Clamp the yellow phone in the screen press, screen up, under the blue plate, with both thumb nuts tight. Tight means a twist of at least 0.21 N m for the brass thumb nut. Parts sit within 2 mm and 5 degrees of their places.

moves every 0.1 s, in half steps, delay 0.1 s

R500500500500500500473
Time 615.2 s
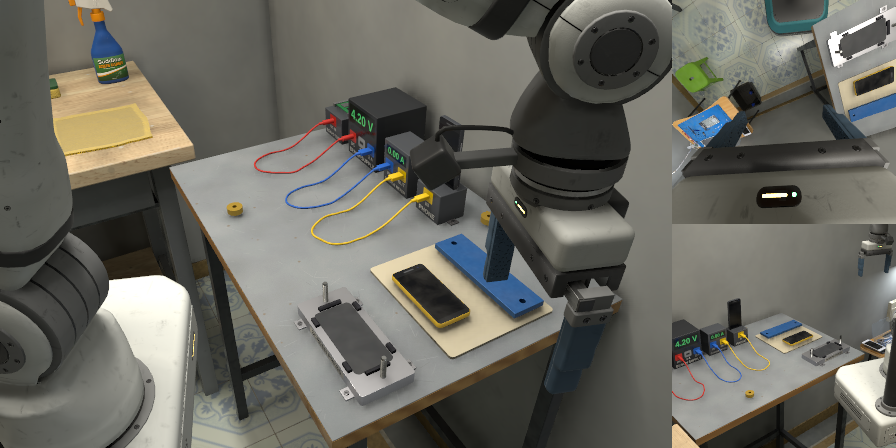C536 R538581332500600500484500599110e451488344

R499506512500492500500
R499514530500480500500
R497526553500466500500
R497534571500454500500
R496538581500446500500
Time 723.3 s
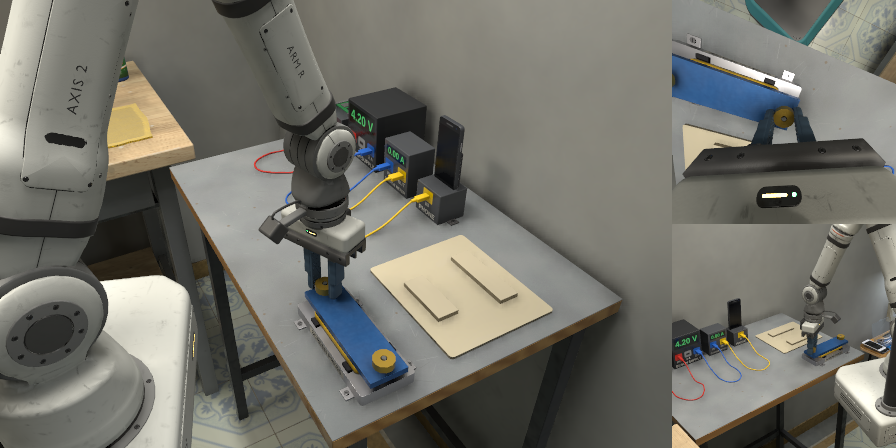C536 R494637406500600499421500561027e462496377

R500498502500556500500
R500498502500560500500
R500498502500560500500
R500498502500560500500
R500498502500560500500
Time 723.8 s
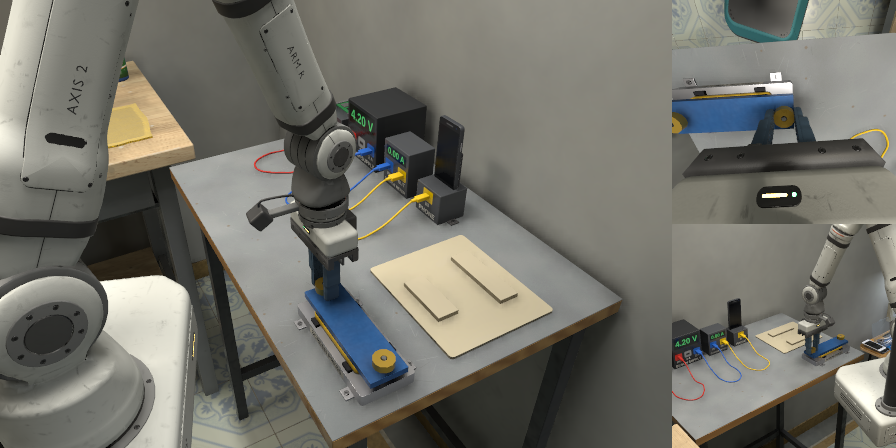C536 R494637406500600500455500589027e462496377

R500498500500558500500
R500498500500548500500
R500498500500534500500
R500498500500526498500
R500498500500522498500
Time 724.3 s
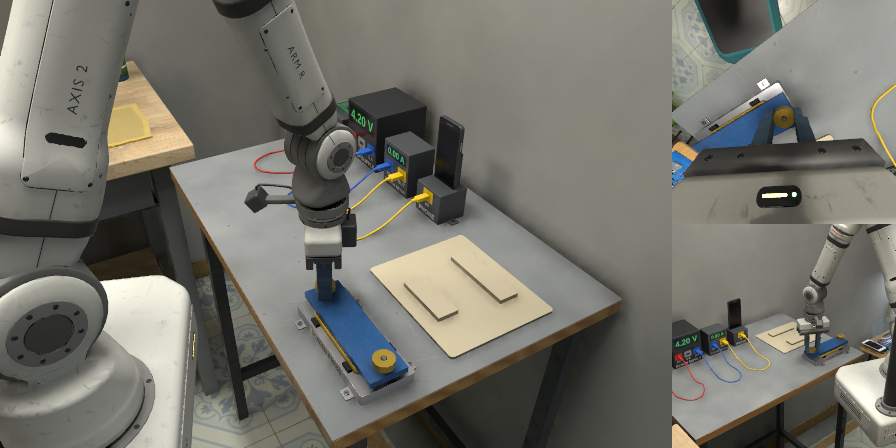C536 R494637406499600500499500600027e462496377

R500498500500522500500
R500498500500522500500
R500498500500522500500
R500498500500522500500
R500498500500522500500
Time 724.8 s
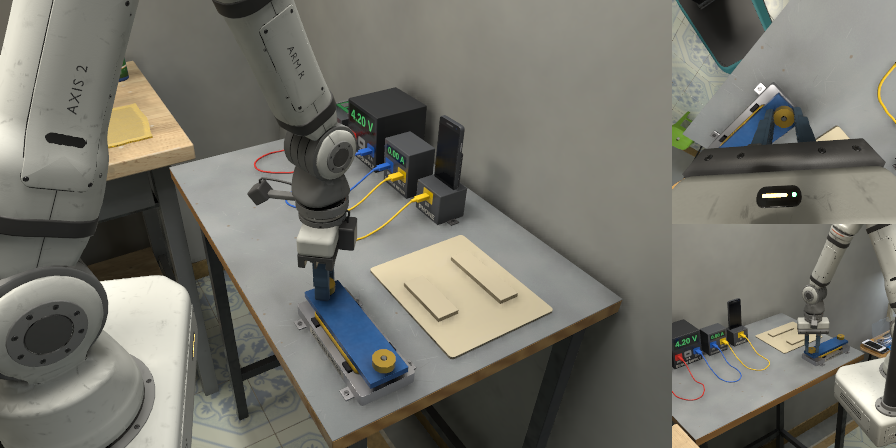C536 R494637406500600500519500598027e462496377

R500498500500522500500
R500498500500518500500
R500498500500514500500
R500498500500510500500
R500498500500508500500
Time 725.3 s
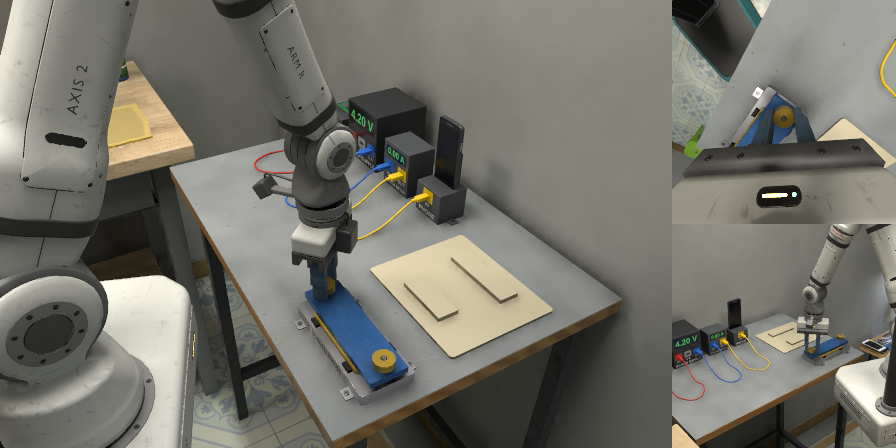C536 R494637406499600500535500594027e462496377

R500498500500508500500
R500498500500510500500
R500498500500510500500
R500498500500510500500
R500498500500510500500
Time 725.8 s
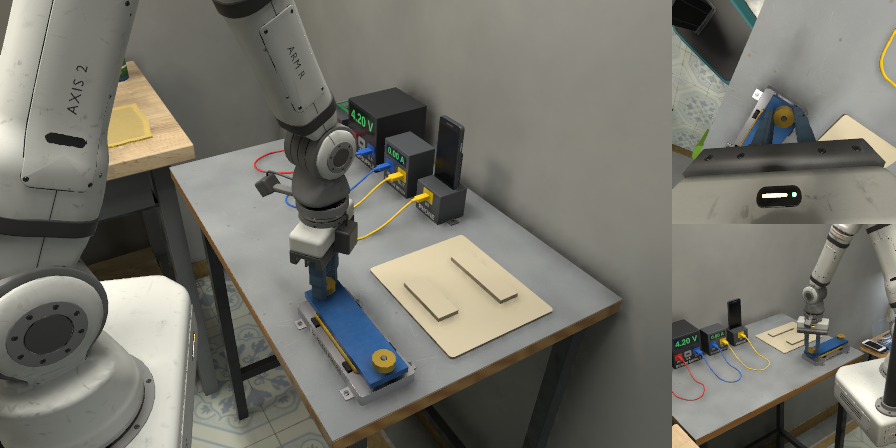C536 R494637406499600500541500591027e462496377

R500498500500510500500
R500498500500510500500
R500500500500498500500
hold
hold
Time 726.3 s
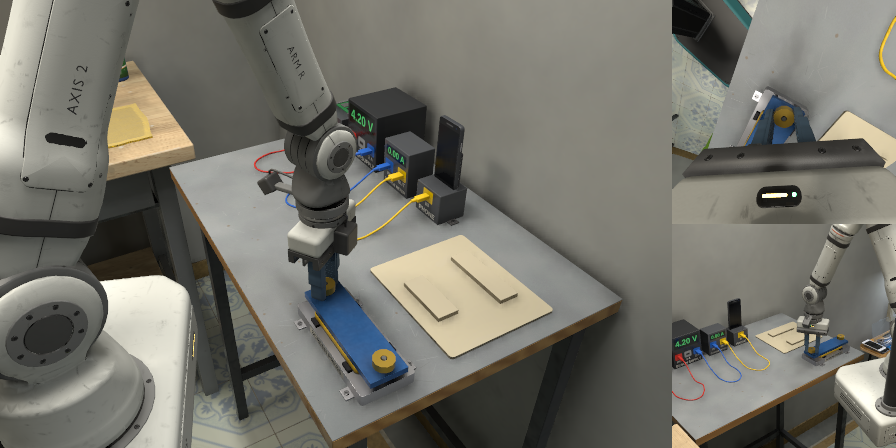C536 R494637406499600500544500590027e463496377

hold
hold
R500500500500498500516
hold
hold
hold
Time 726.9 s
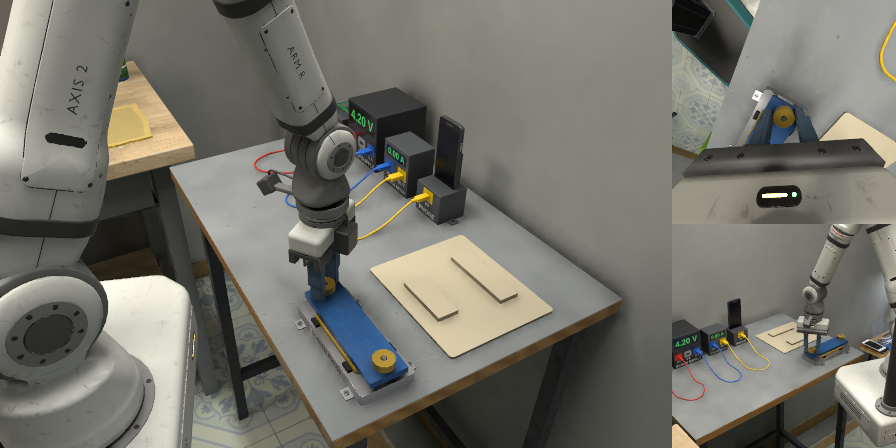C536 R494637406499600500544500590037e463496377

hold
hold
R500488498
R502464496500498500500
R510454479500494500500
R527466447500488500500
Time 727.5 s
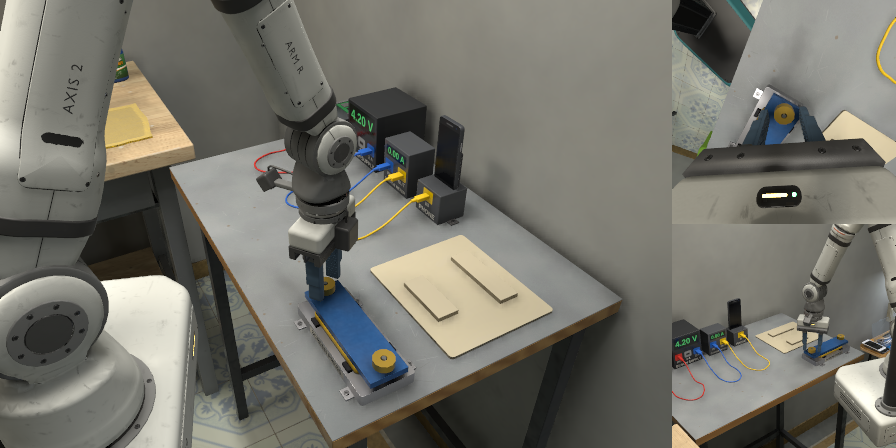C536 R494634406499600500543500590043e460494375

R544482419500484500500
R551494406500482500500
R551498403500482498500
R549500403498482498500
R546508413498484500500
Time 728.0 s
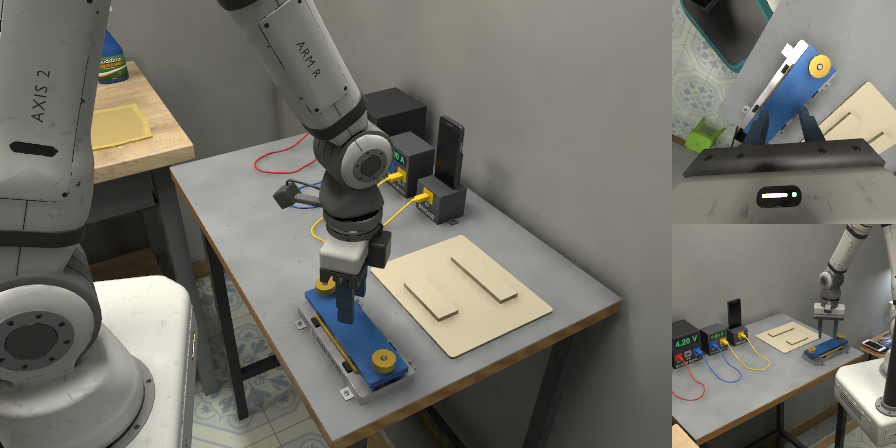C536 R507629383500600501528499596043e462492361

R535524432498486500500
R524536457
R510538481500496498500
R504528496
R500514500
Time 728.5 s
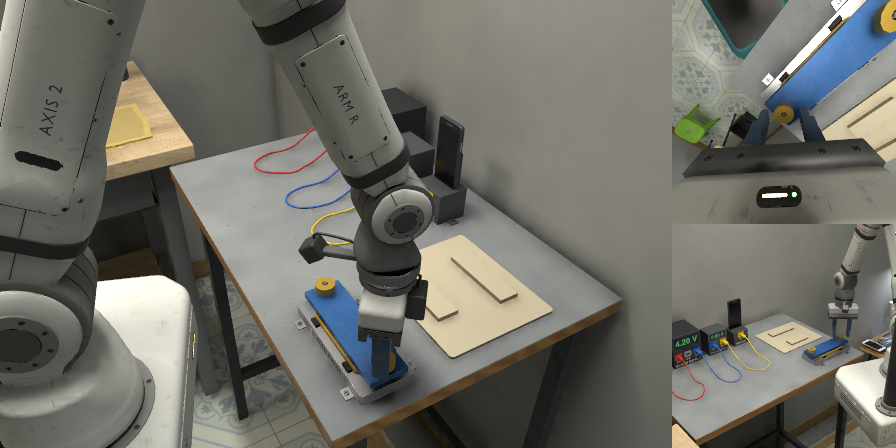C536 R513636371500600501520499598043e471495358

hold
hold
hold
R500498500500500500478
hold
hold
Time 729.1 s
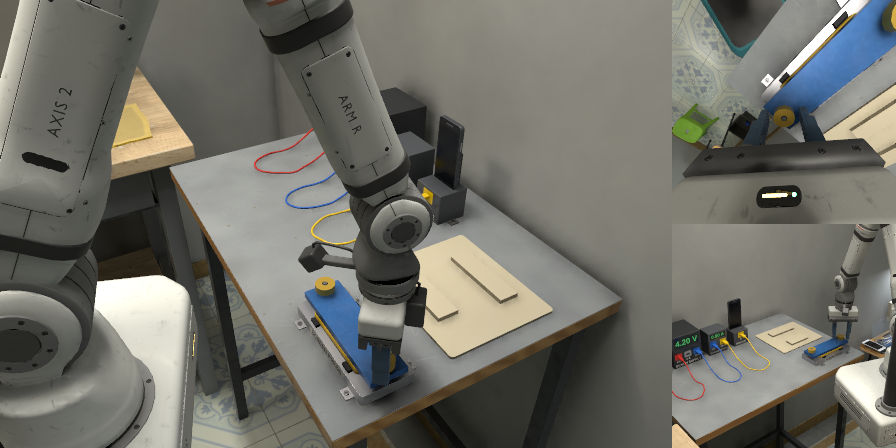C536 R514637371500600500520500598039e472496359

hold
hold
hold
R500500500500504500500
R500500500500510500490
R500500500500516500500
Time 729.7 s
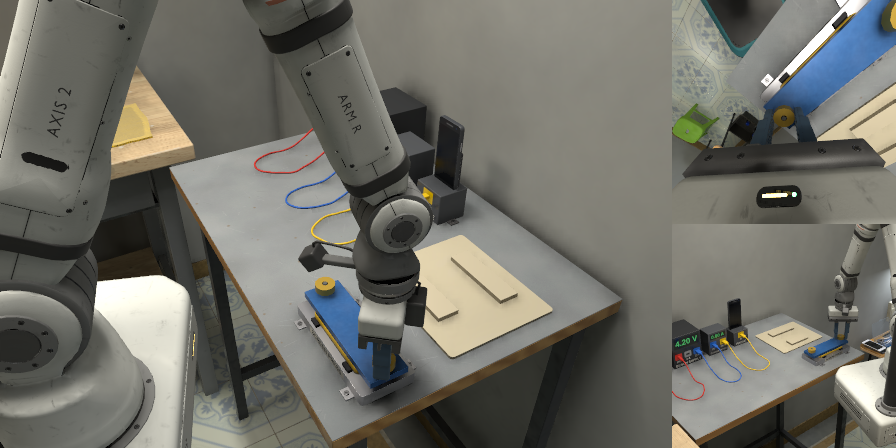C536 R514637371500600500521500598029e472496359

R500500500500520500500
R500500500500520500500
R500500500500520500500
R500500500500520500500
R498500500500518500500
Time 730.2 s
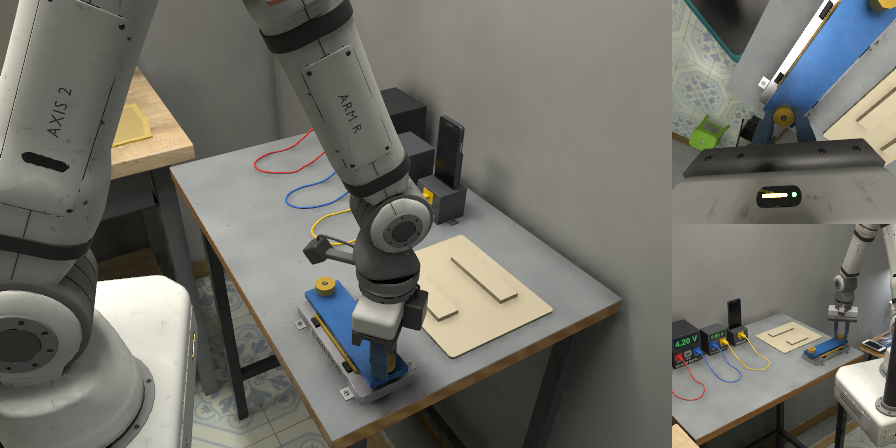C536 R514637371500600500538500592027e472496359

R498500500500518500500
R500500500500520500500
R500500500500500500500
hold
hold
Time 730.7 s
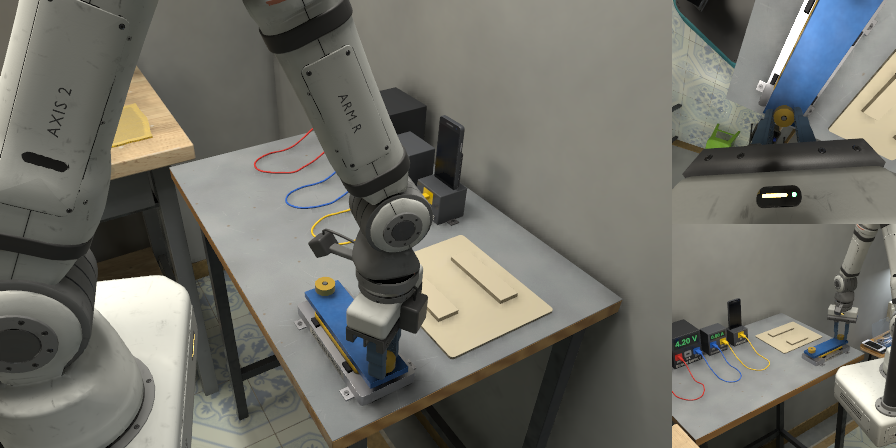C536 R514637371500600500546500589027e472496359

hold
hold
R500500500500496500516
hold
hold
hold
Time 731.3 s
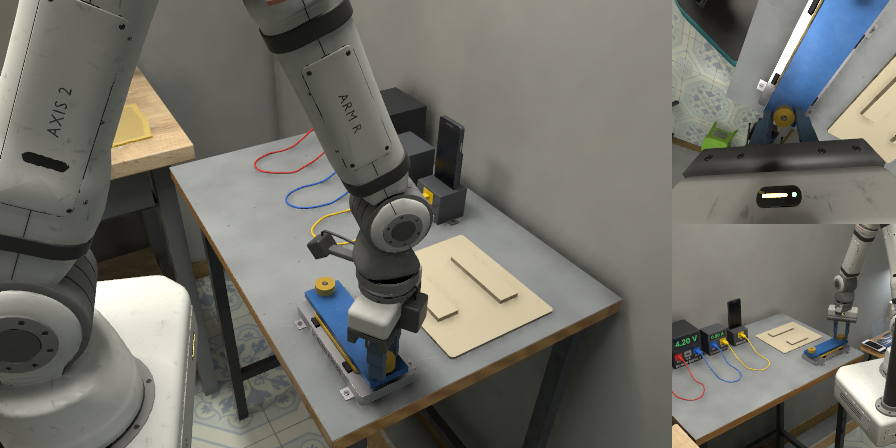C536 R514637371500600500545500589036e472496359

R500498500
R498482502
R497460506
R483458530
R464472564
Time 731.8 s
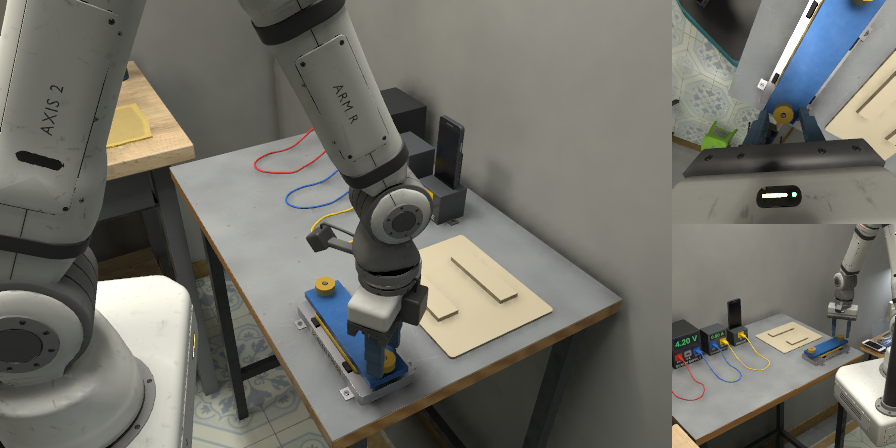C536 R513633371500600500544500590043e468494358

R452488587
R451496595500498500500
R451498595
R451500595
R458512581
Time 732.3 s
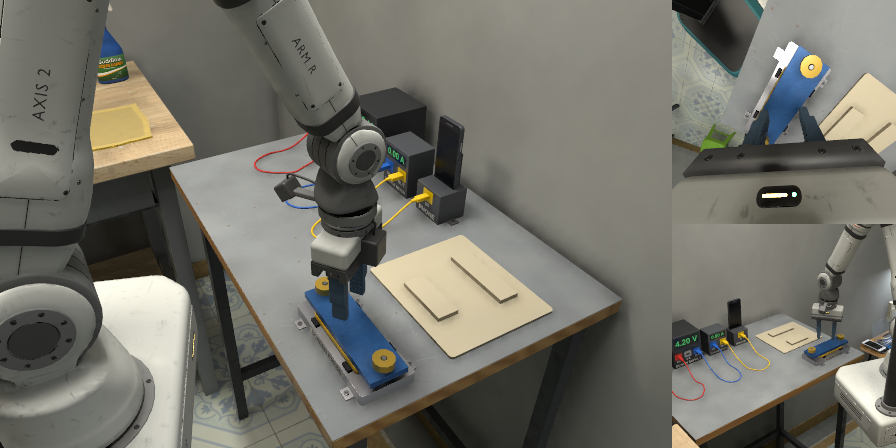C536 R500629395501600499543500590043e458492368

R468530559
R481538534502498502500
R493536515
R498524502
hold
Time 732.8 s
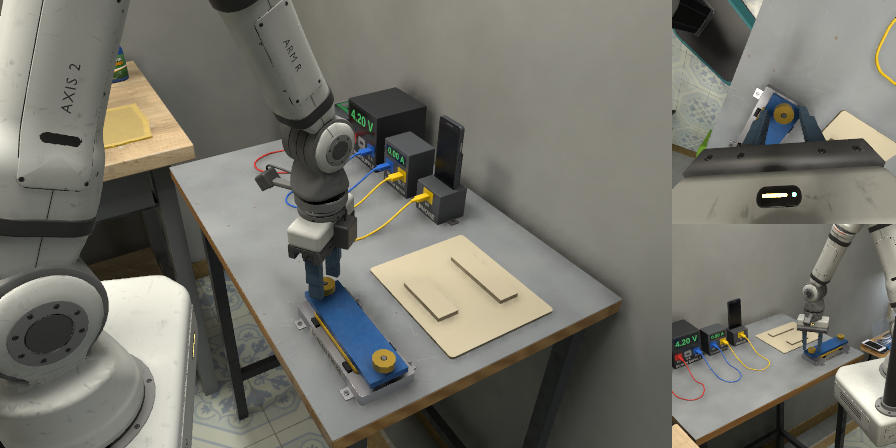C536 R494636406500600500543500591043e461495376

hold
hold
R500500500500500500478
hold
hold
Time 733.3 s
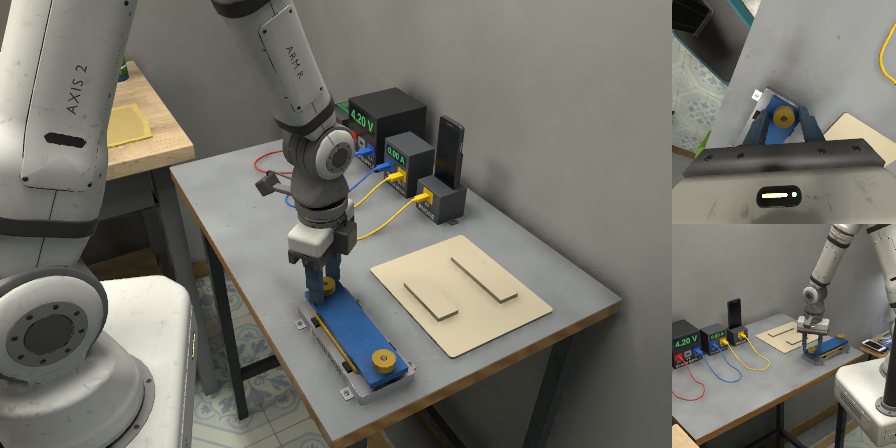C536 R494637406500600500543500590043e462496377

hold
hold
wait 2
R502498500500506500500
R502498500500514500490
R500498500500520500500
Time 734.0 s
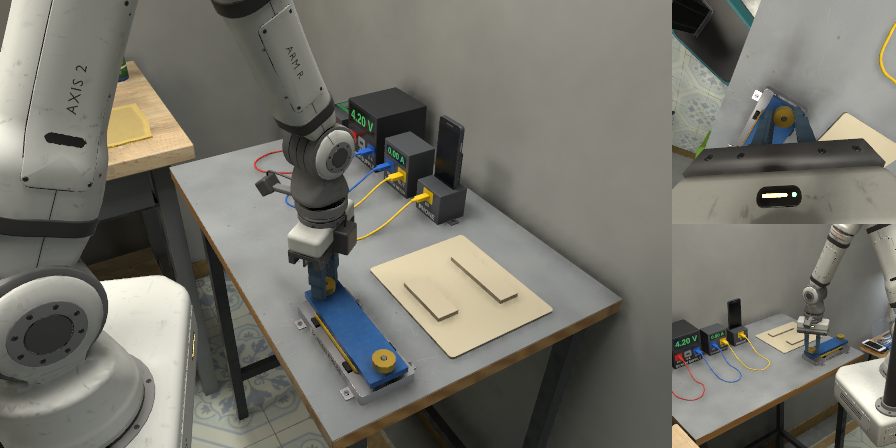C536 R494637406500600500544500590027e462496377

R500500500500500500500
hold
hold
hold
hold
hold
